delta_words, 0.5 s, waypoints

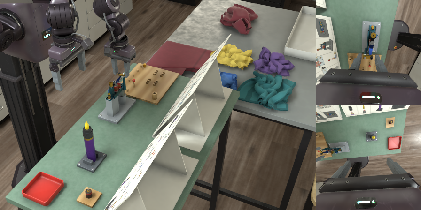R -269 720 1018, 0 100 0, -44 0 -90, 110. L -138 879 1272, 0 100 0, -89 0 45, 40. Base. Camera 1047, 0 63 77, 100 0 0

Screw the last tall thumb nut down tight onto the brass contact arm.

R right 0 L right 5 up 26 away 19 cw 2 close 15 B500500500
